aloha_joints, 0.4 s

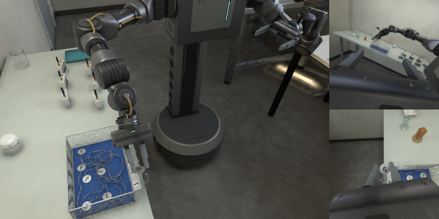R joints 93 58 -99 76 -42 -8 -85, 725 -501 938, 70 4 -71, 16 -98 10, 29. L joints 38 42 -12 140 -54 3 -84, 425 104 1105, 26 -96 -7, -96 -27 10, 110. Torso joints 668. Camera 1110 -549 1534, -69 22 -69, 30 95 0
[0.666, 0.736, -0.204, 2.441, -0.944, 0.058, -1.474, 1.00, 1.630, 1.008, -1.719, 1.321, -0.727, -0.136, -1.492, 0.26, 0.668]

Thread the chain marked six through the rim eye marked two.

[0.666, 0.736, -0.204, 2.440, -0.944, 0.058, -1.475, 1.00, 1.620, 1.006, -1.720, 1.319, -0.717, -0.137, -1.493, 0.23, 0.668]
